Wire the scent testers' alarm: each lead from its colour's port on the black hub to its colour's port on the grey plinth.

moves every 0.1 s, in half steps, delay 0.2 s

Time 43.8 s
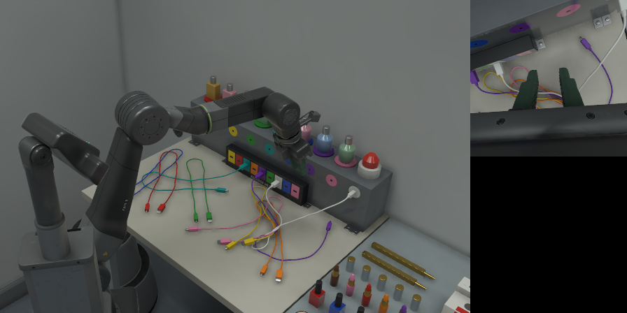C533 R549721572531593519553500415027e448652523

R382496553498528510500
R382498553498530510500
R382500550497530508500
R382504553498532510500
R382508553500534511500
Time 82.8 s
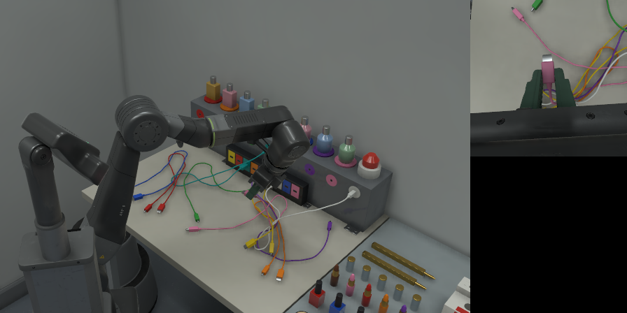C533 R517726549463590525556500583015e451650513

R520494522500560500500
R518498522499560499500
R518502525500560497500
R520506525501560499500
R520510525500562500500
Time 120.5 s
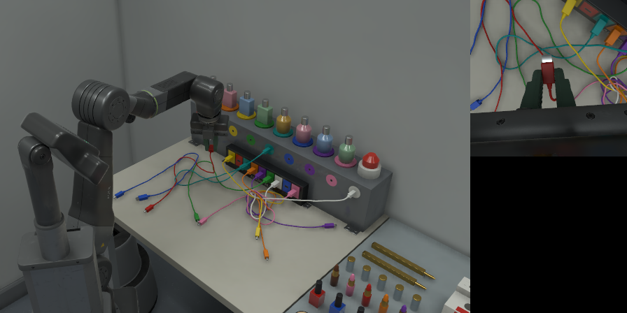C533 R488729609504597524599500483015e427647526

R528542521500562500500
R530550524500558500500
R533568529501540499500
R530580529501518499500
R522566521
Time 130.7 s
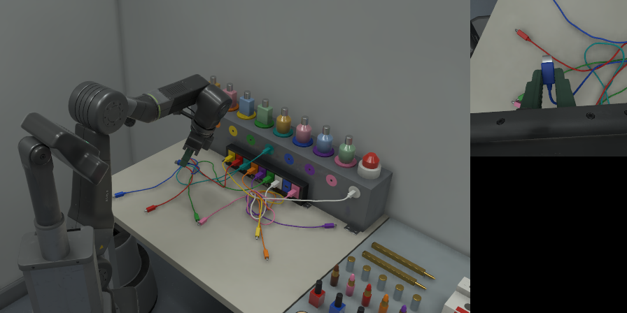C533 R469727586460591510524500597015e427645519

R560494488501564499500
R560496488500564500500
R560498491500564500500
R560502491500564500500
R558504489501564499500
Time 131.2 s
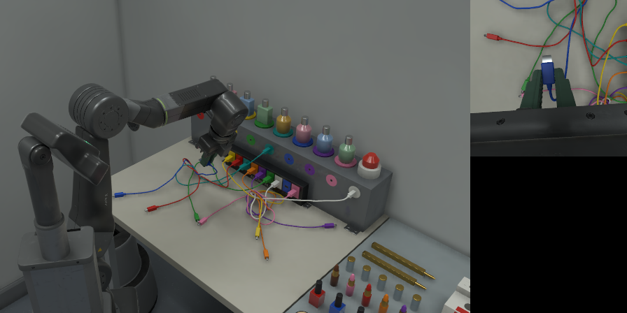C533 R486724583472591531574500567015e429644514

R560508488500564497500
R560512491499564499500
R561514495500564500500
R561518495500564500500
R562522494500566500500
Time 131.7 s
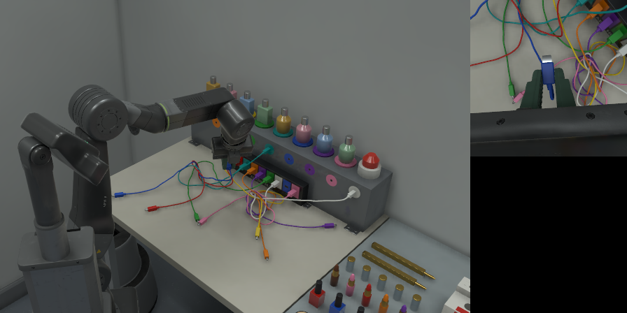C533 R503726581494591541599500514015e429644512

R564528495501566499500
R565534499500564497500
R569546504499564499500
R573558508500560500500
R570572514501540499500
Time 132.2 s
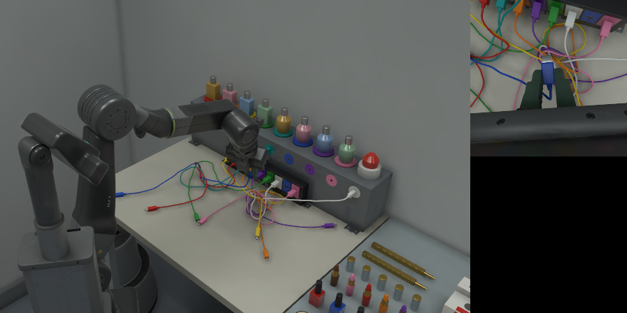C533 R520733580518591538590500456015e434645515

R560576518
R540562517500504500500
R521538513
R505516506
hold
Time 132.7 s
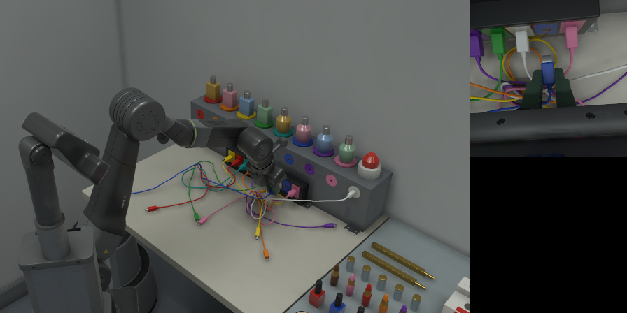C533 R537751583528591530573500432015e448653527

hold
hold
R505500509
R514500517
R516500520
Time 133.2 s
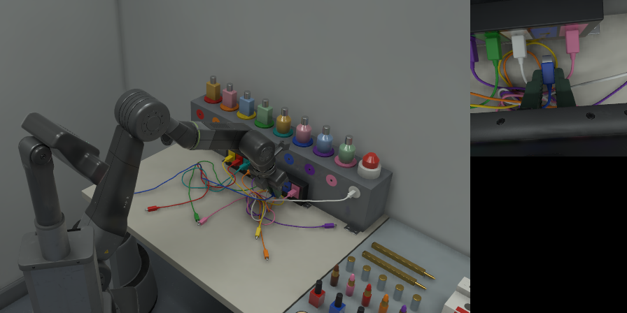C533 R538753584528591530573500431015e449654528

R515500516
R512498513
R510498510
R510498510
R510498510
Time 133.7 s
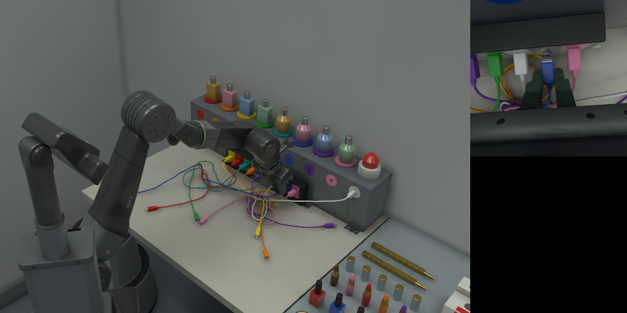C533 R542753589528591530573500431015e453657532

R512498513
R515498519
R514498517
hold
R504498504
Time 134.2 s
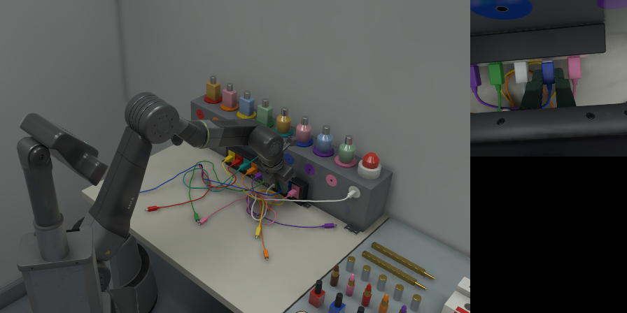C533 R544753590527592529573500431015e455659534

R500498500
R499498499
hold
hold
hold
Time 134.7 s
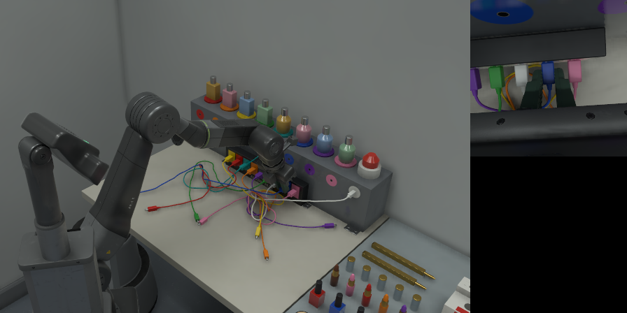C533 R544753591528591530573500431015e455658533

hold
hold
hold
hold
hold
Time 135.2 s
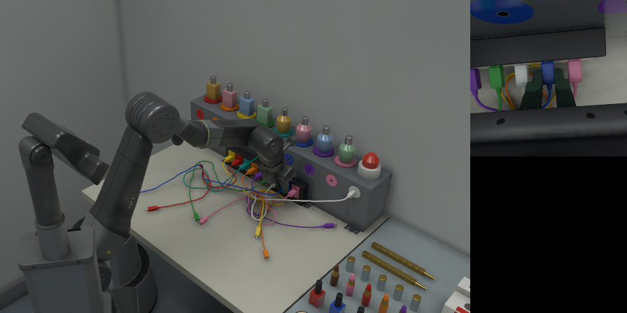C533 R544753591528591530573500431015e455658533

hold
hold
hold
hold
hold
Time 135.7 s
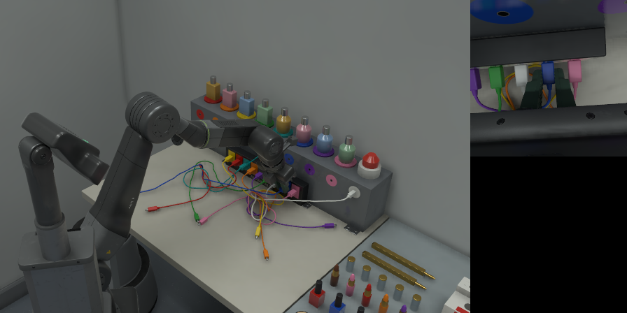C533 R544753591528591530573500431015e455658533

hold
hold
R497498500501500499512
hold
hold
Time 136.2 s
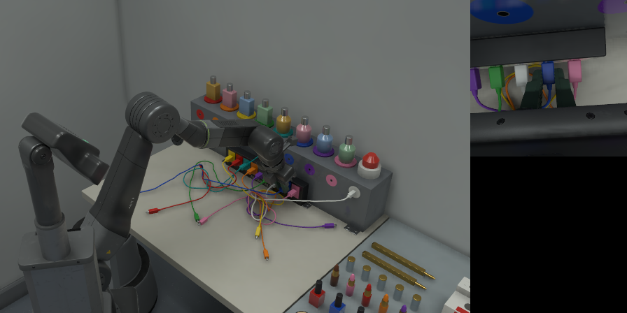C533 R544753591528591530573500431015e455658533

hold
hold
R499498499
R497494497
R492478491
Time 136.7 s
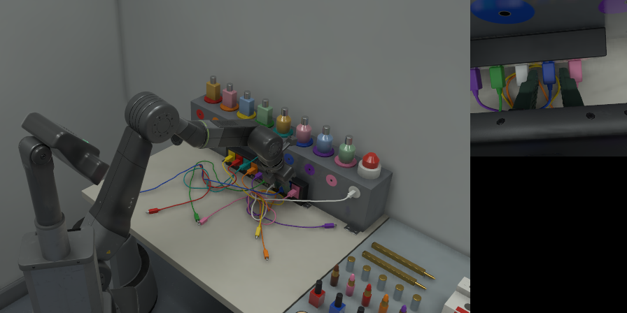C533 R544753591529591531573500431027e454658533

R485456484
R475424474
R472404464499502501500
R479396451496508504500
R498402442493514507500
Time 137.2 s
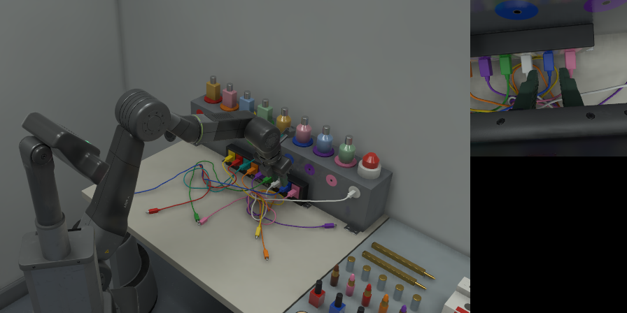C533 R540741587529591531573500431027e449654529

R525420430491518508500
R548442420490522512500
R566468416488526514500
R578490419488526514500
R583514425490526515500
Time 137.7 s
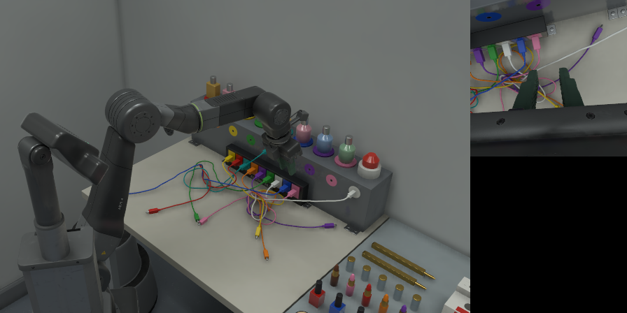C533 R546721569525595520561500421027e446650521

R576530435491526514500
R551538458494520511500
R525530480496512507500
R507516493497506503500
hold
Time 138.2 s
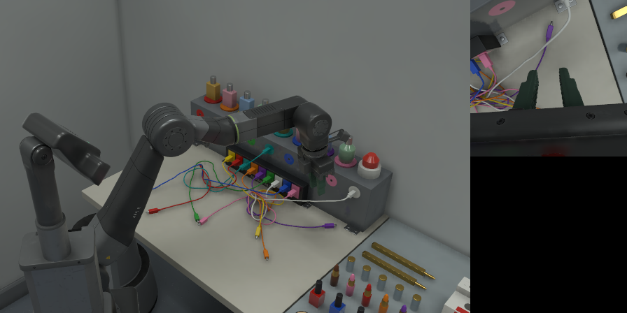C533 R564726554516598508543500410027e465660523

R497498500
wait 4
R497498503
hold
hold
R499500499
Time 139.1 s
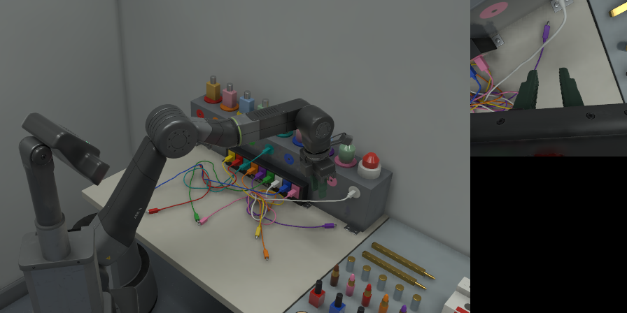C533 R564728553516599507542500409027e466661523

hold
R492514494504500493500
R486532488508498482500
R489558488515496467500
R497580497523496454500
R514594509521496455500
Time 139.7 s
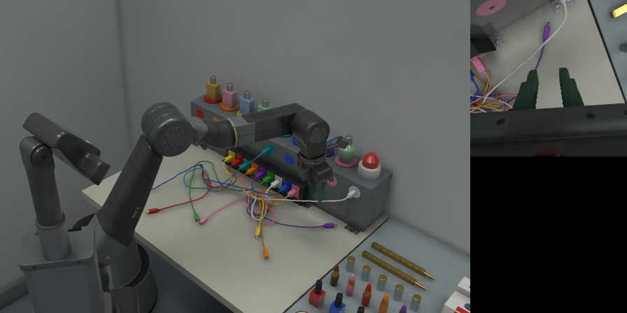C533 R563731552521597510542500409027e463658521

R533598524517496465500
R546584531511498479500
R544558527
R535534520
R522528512
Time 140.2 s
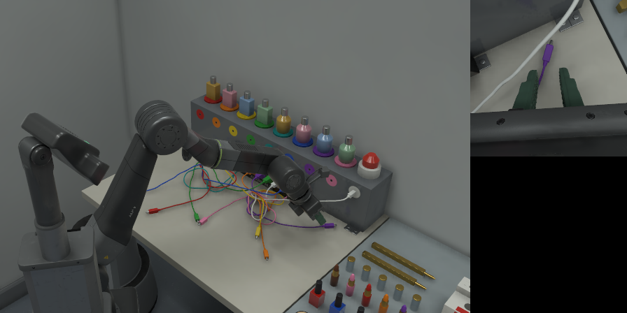C533 R569754556550583525545500411027e462658521

R514522509
R508516506500500500473
R506508503
hold
hold
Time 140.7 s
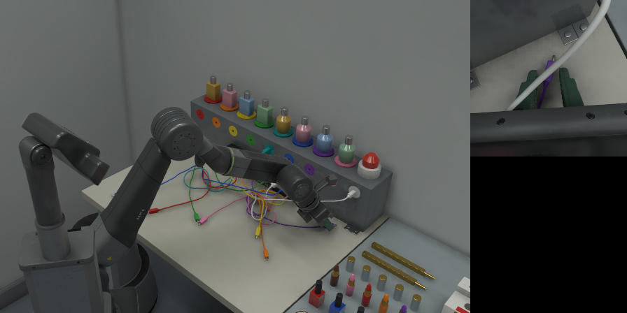C533 R576762559550583525545500411027e470664525

hold
hold
R485492490
R470480479
R447458467501498499500
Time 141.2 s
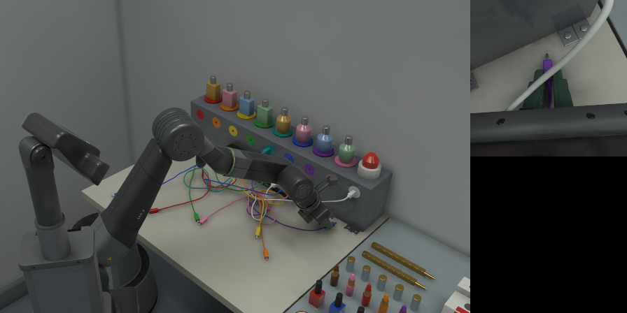C533 R576762559550583526545500411011e470664525

R429442465500494500500
R420428476500488500500
R422422496500484500500
R431420523500478500500
R442420546500474500500
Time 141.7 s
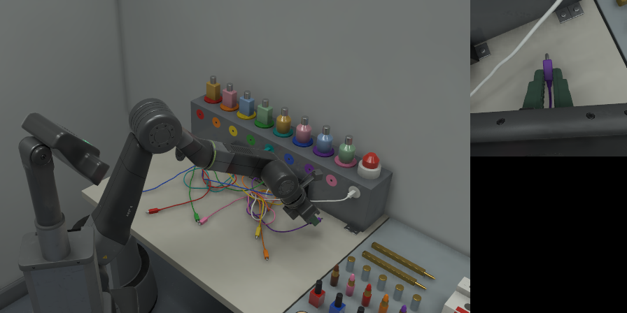C533 R562751552550582528549500413011e456654517

R459428571500472500500
R477442587500472500500
R500468593500476500500
R516492584501484499500
R519508561501492499500
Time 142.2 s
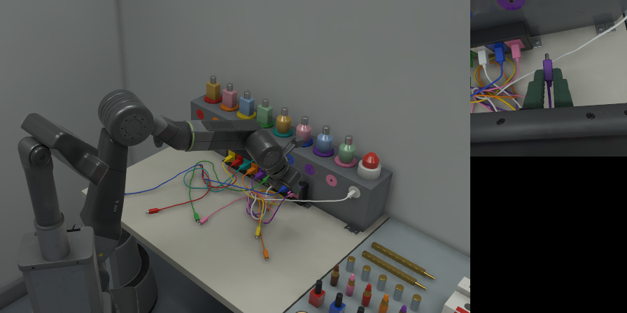C533 R549732566543582538567500426011e443648515

R514512533
R507506513
R501500501
hold
hold
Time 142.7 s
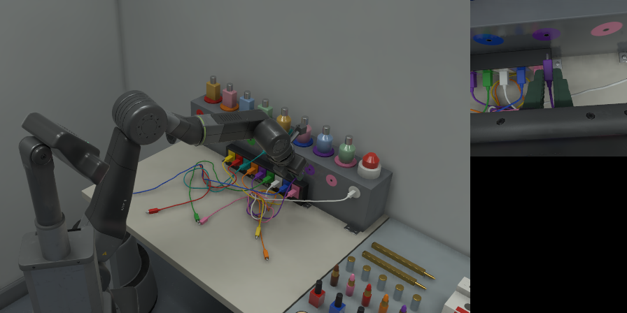C533 R553733580540582542573499431011e449652521

hold
R507500507
R514500515501500499500
R516500518
R515498516
R512498513
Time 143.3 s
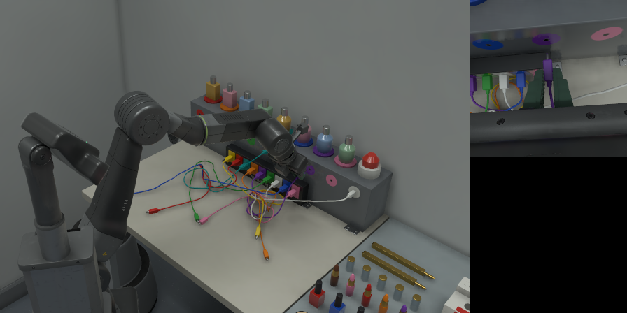C533 R555733581540581542573500431011e451653523

R508500512
R508498512
R509496513
R515498516
R518500519
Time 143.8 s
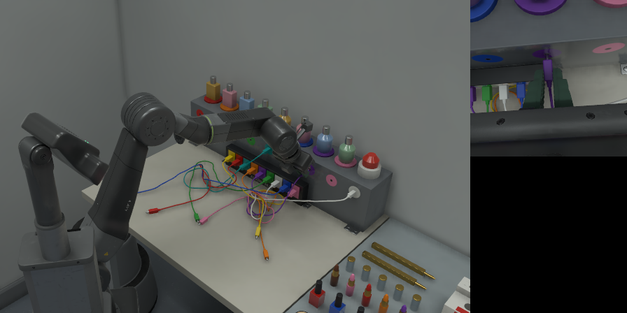C533 R558733585540582542573500431011e454655525

R518500519
hold
R505500509
R501500504
R500500503
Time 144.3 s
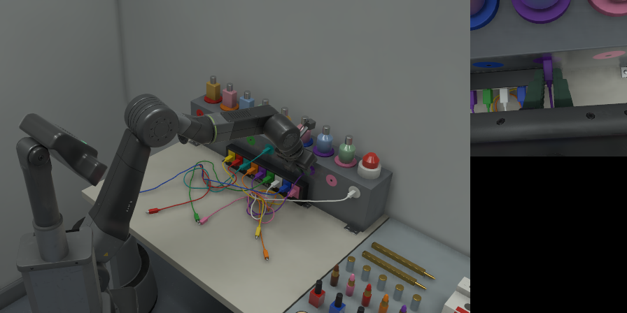C533 R559733586539583541573500432011e456656527

hold
hold
R497498500500500500500
hold
hold
hold
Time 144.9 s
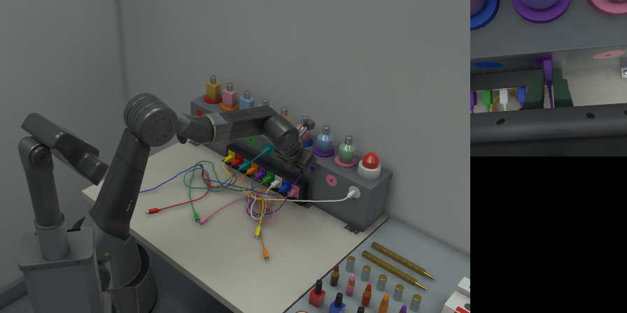C533 R559733586540582542573500431011e455656526

R497498500500500500516
hold
hold
hold
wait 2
R497494497501500499500
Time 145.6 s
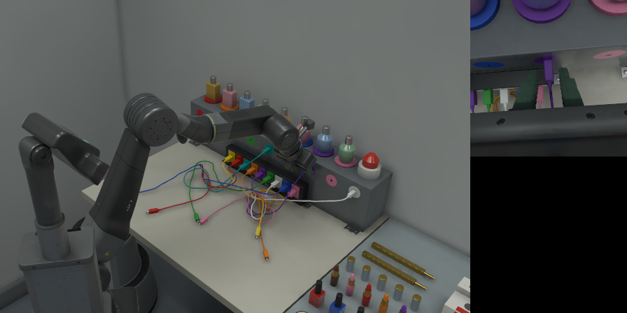C533 R559733586540582541573500431027e455655526

R490480490503500497500
R480466478501506499500
R466456466499526501500
R460456463497544506500
R461466468496554507500
R468478472494558508500
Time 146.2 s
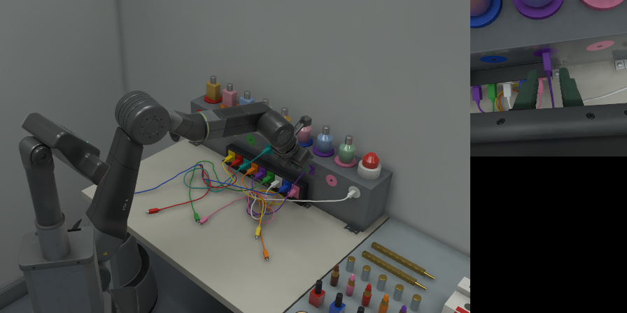C533 R555727582543582539567500426027e449652523

R472484476495560510500
R474488478498562510500
R475492479500562508500
R477494481500562508500
R477496481501562510500
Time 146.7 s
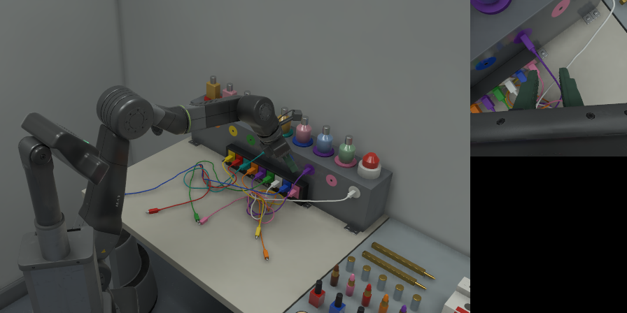C533 R547721575549586511521500402027e441649522

R478496482501562510500
R478496482503560509500
R479500484504560510500
R481500482505562509500
R481502482505562509500
